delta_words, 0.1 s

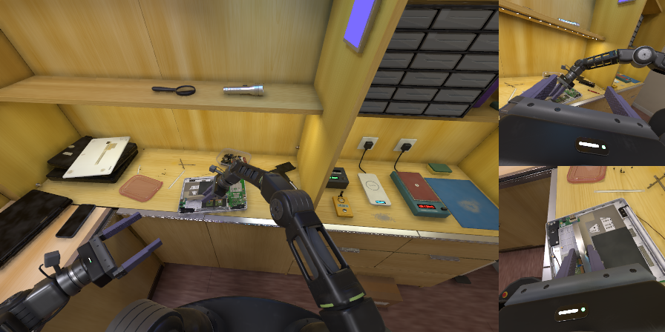R -215 752 555, -67 74 -1, 0 0 100, 27. L -297 512 263, 67 7 74, 74 2 -67, 110. Camera 779, 0 70 72, 100 0 0

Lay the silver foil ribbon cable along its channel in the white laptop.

R up 8 away 1 open 1 L tipaway 0
